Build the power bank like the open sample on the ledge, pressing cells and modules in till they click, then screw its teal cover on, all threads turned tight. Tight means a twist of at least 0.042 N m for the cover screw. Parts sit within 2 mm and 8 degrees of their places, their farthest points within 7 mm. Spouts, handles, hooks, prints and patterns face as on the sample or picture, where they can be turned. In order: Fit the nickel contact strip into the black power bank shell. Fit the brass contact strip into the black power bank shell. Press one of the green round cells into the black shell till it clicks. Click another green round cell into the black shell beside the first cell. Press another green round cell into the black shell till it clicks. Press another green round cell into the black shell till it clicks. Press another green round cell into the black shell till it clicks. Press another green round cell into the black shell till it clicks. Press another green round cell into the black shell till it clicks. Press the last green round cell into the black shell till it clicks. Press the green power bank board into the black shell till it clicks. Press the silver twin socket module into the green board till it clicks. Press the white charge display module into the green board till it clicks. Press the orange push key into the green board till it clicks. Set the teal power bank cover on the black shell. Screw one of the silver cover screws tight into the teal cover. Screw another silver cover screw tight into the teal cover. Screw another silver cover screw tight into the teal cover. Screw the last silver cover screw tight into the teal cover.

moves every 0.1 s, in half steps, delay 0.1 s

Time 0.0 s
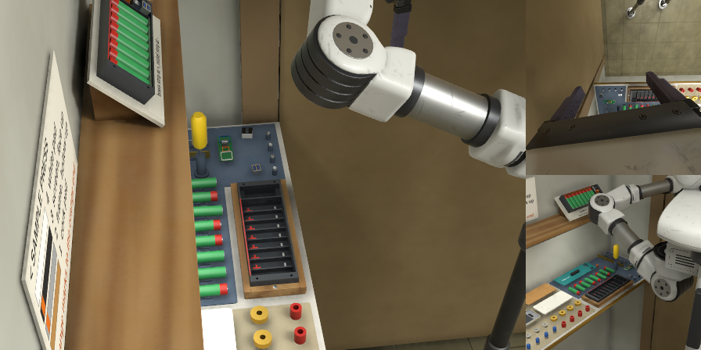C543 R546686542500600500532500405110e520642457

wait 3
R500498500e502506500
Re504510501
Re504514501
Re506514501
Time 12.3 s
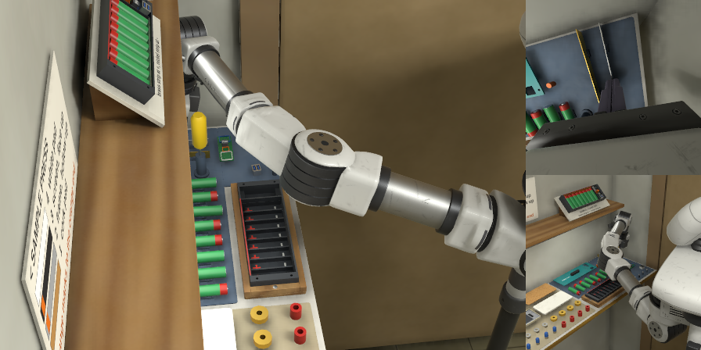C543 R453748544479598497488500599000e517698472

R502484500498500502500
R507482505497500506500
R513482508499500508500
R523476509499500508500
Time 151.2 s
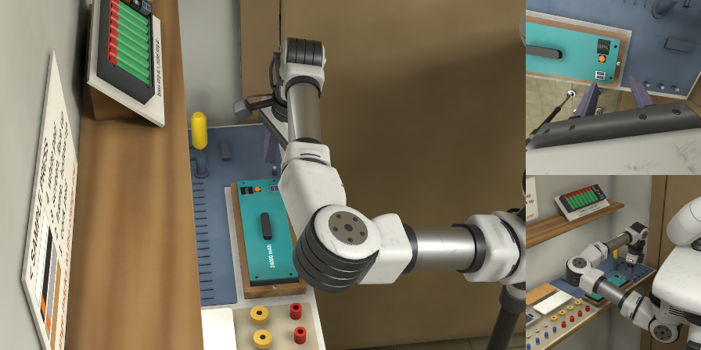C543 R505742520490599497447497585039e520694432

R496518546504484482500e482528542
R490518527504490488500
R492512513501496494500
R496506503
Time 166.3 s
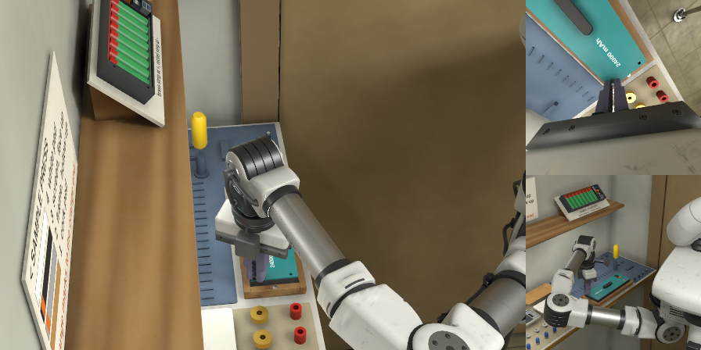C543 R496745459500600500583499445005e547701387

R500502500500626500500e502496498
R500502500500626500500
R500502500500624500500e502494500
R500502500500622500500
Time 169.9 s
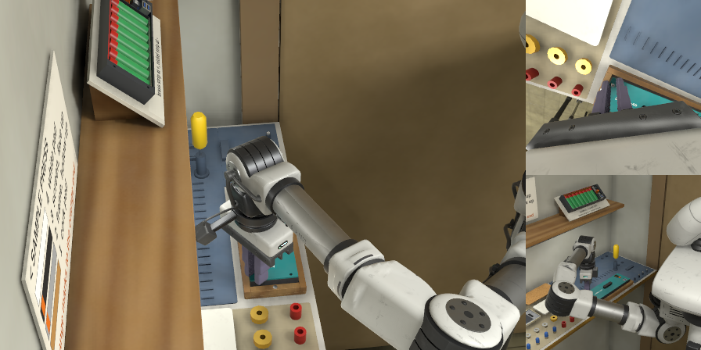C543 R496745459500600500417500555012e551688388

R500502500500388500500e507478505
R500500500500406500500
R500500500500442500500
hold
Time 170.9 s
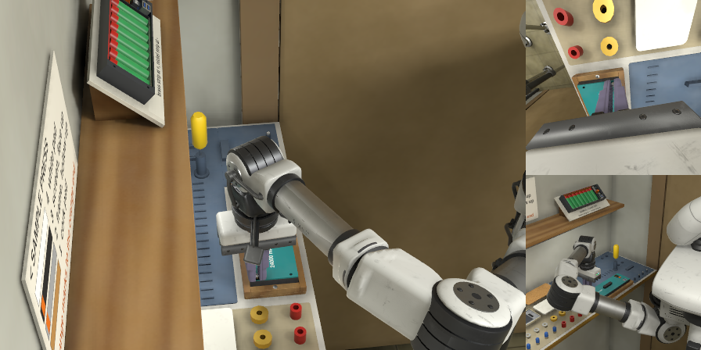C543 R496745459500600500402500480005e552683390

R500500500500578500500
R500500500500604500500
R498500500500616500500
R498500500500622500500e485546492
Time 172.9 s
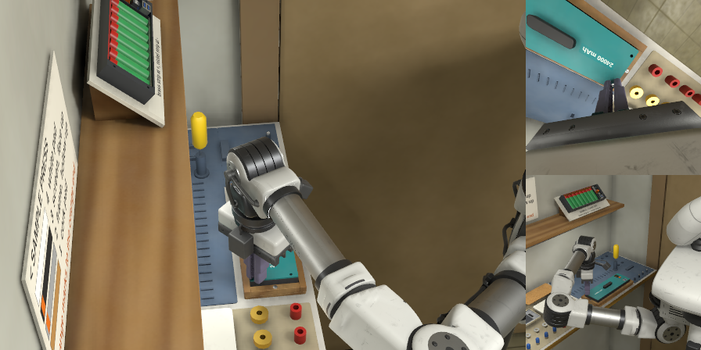C543 R496745459500600500560500420005e547701387

R500500500500624500500e502494500
R500500500500624500500
R500500500500622500500
R498500500500612500500
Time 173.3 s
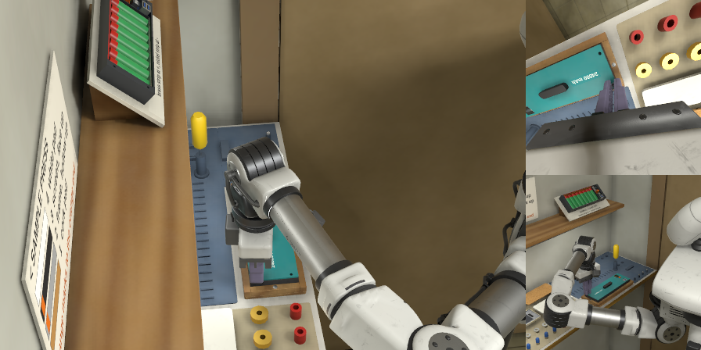C543 R496745459500600500476500403005e547703387

R500500500500596500510
R500500500500558500507
R500500500500522500500
hold
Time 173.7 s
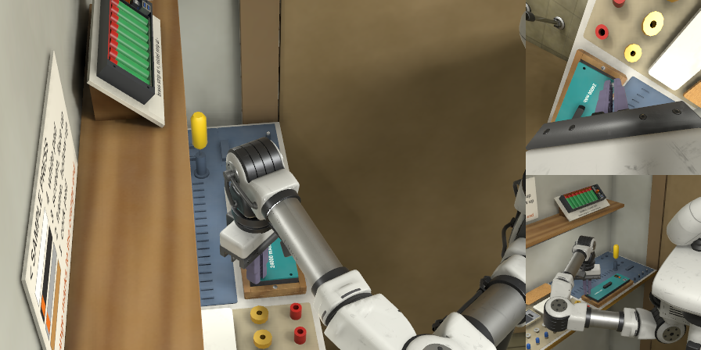C543 R496745459501600500436500423012e546706387

hold
hold
R500500500500494500500
R500500500500462500500
R500500500500426500500
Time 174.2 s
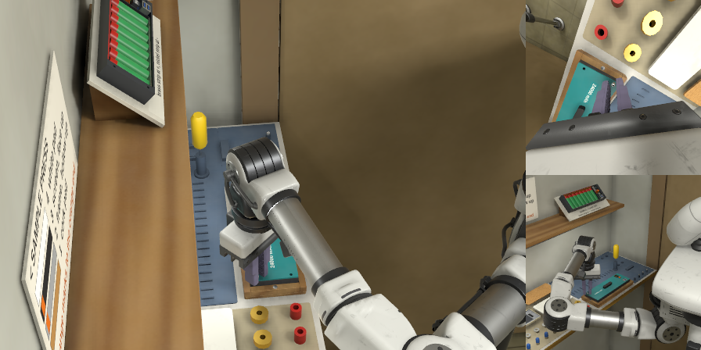C543 R496745459501600500439500421012e546705387

R500500500500398500500
R500498500500384500500e510462501
R500498500500378500500
R500500500500376500500
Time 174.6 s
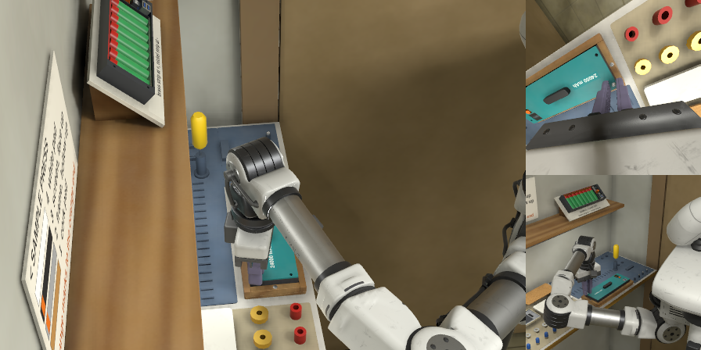C543 R496745459500600500509500400012e548698387

R500500500500374500500
R500500500500374500500
R500500502500376500500
R500500500500376500500
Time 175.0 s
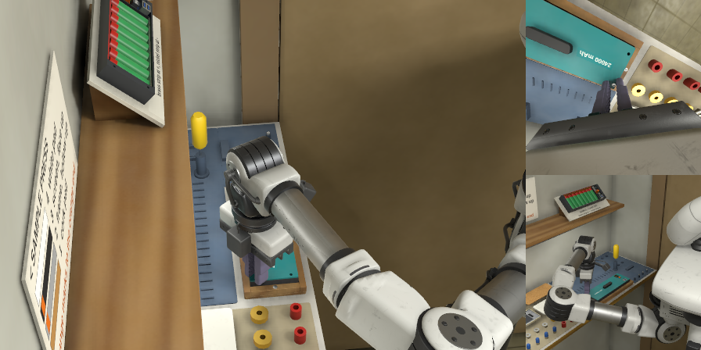C543 R496745459500600499584499445012e550691388

R500500500500376500500e506486501
R500500500500374500500e504492501
R500500500502374500500e498510498
R500498500500376500500
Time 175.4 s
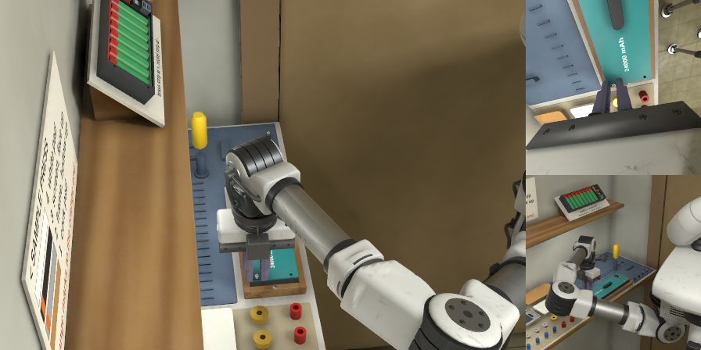C543 R496745459501600499595499531012e551688388

R500500500500376500500e498504500
R500500500500376500500e500500500
R500502500500376500500e500502498
R500500498500374500500e500500500
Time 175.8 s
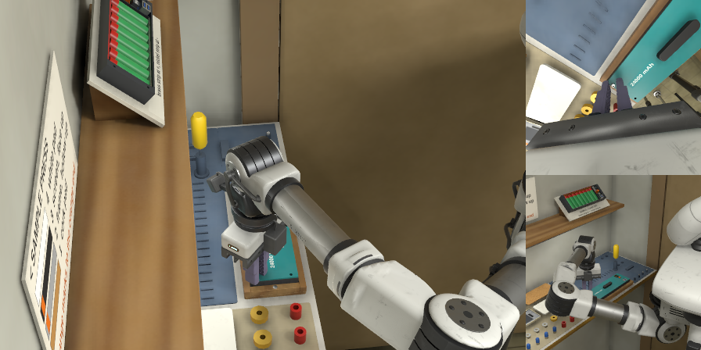C543 R496745459501600500536500593012e551688388

R500500500500374500500e500504498
R500500500500376500500e500502500
R500500500500376500500e502492502
R500500500500374500500e498502502
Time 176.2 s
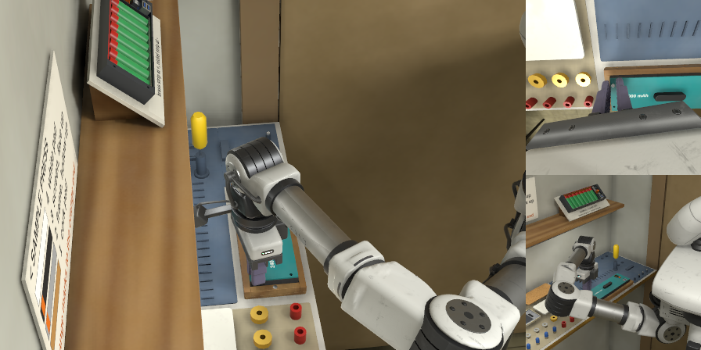C543 R496745459500600500449500586012e551688388

R500500500500374500500e500500500
R500500500500378500488e496510499
R500498500500388500500
R500500500500406500500e503484504
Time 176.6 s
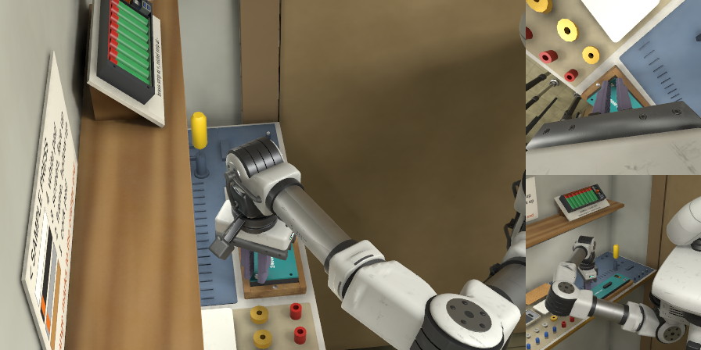C543 R496745459500600500401500516012e551688388

R500500500500442500500
hold
R500500500500496500500
hold
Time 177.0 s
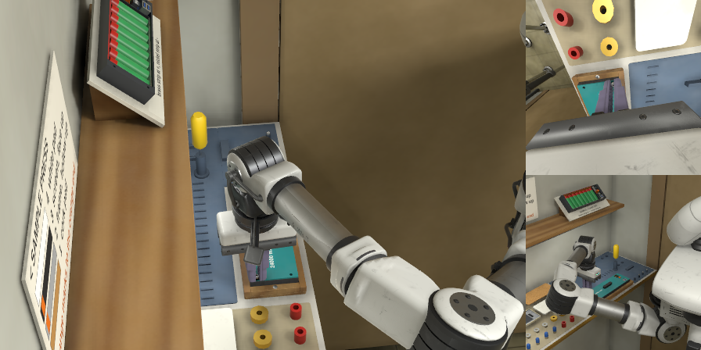C543 R496745459500600500402500481005e552686389

hold
hold
R500502500500538500500
R500502500500578500500
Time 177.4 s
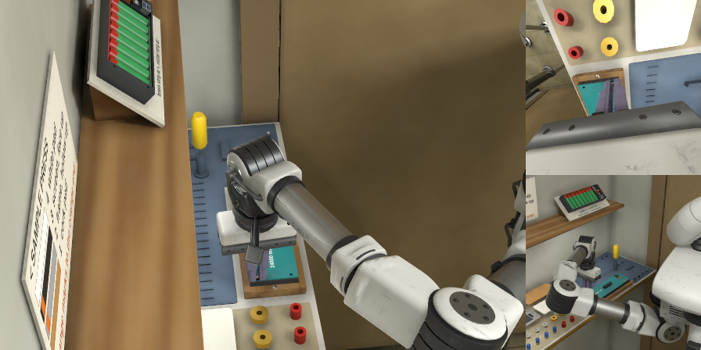C543 R496745459500600500402500482005e551687389

R500502500500604500500
R498502500500618500500e487544494
R498502500500624500500
R498502500500626500500
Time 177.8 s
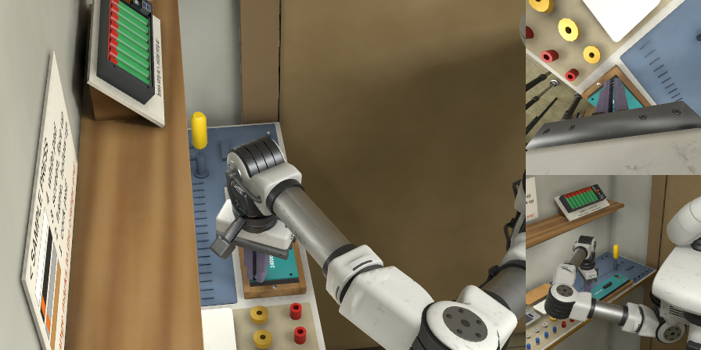C543 R496745459500600500417501556005e549695387

R498502500500626500500
R498502500500624500500
R498502502500624500500e496514498
R498502502500626500500e498504500
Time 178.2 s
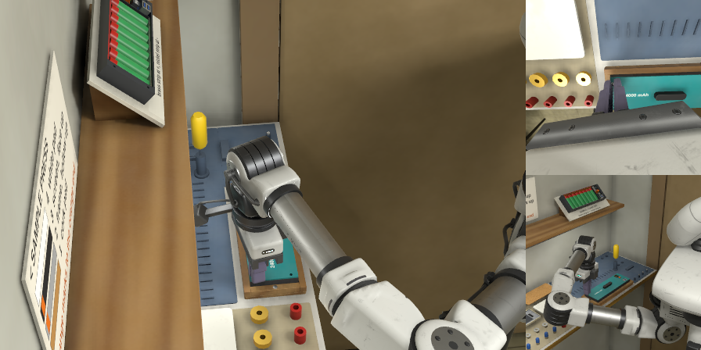C543 R496745459501600499491501600005e547700387

R498502502502626500500
R498502502502624500500e502500498
R498502502502624500500
R498502502500626502500e498512498
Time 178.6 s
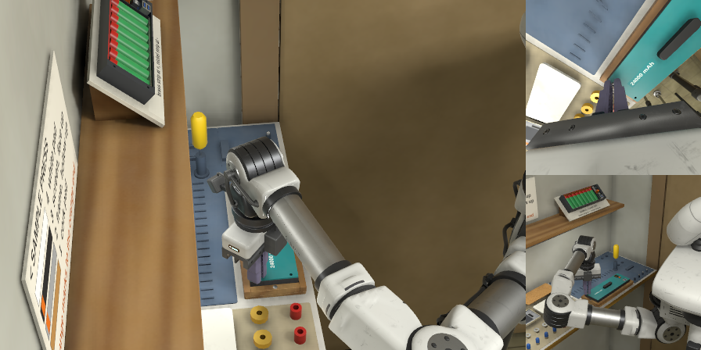C543 R496745459501600500572500569005e547701387

R498502502500626500500e502496498
R498502502500626500500
R498502502500626500500e498506500
R500502502500626500500e502494500
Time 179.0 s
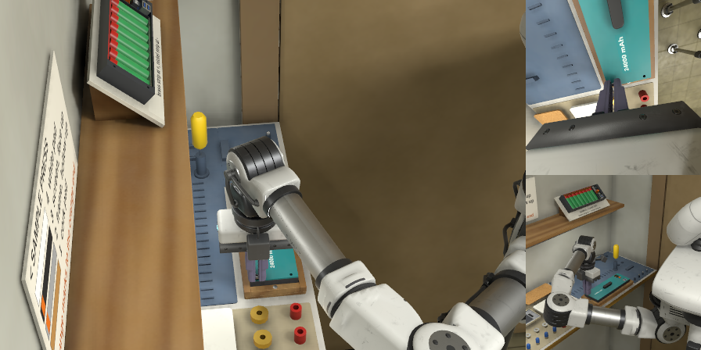C543 R496745459501600499599499486005e547702387

R500502502500624500500
R500502500500624500500e500504498
R500502500500624500500e502492500
R500502500500626500500
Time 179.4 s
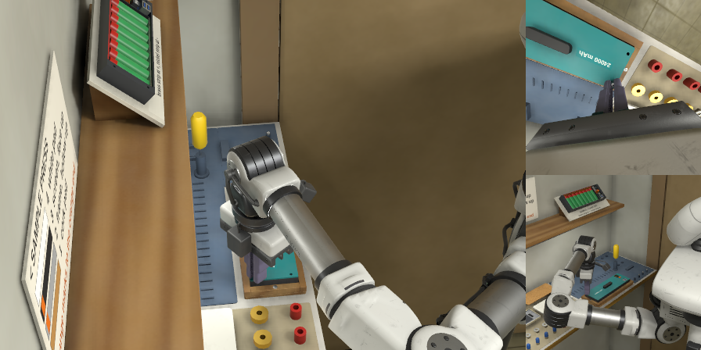C543 R496745459500600499551499414005e547701387

R500502500500626500500e500502500
R500502500500622500500e502494500
R500502500500612500500
R500502500500596500510
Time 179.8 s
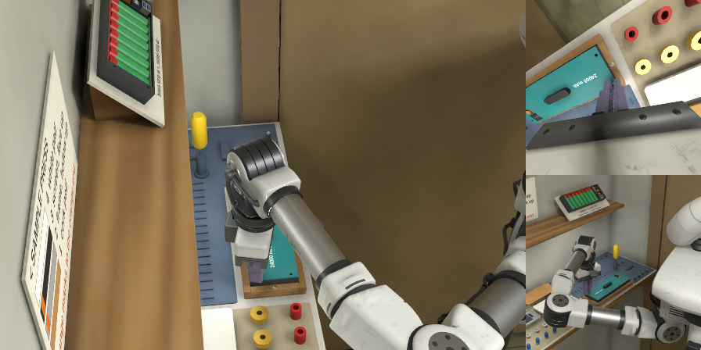C543 R496745460500600500466500406005e547701387

R500502500500558500507
hold
hold
hold
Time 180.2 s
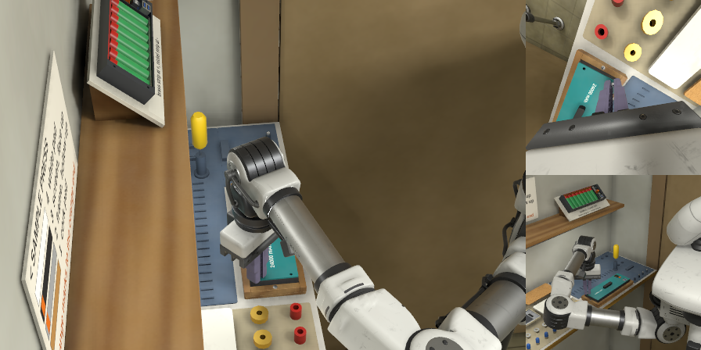C543 R496745460500600500436500423007e547703387

R498500500500500500500
R500498500500494500500
R500500500500462500500
R500500500500426500500
